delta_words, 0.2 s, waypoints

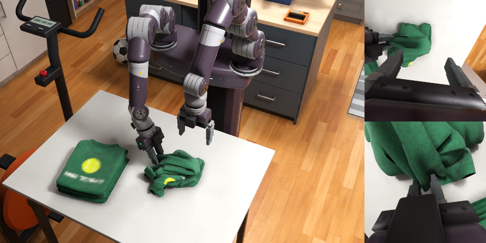R -109 1150 998, 27 94 -20, -62 1 -79, 25. L 31 983 957, 1 100 0, 88 0 -47, 94. Base. Camera 1984, -1 69 72, 100 1 0

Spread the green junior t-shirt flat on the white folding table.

R left 1 down 1 tipaway 0 close 10
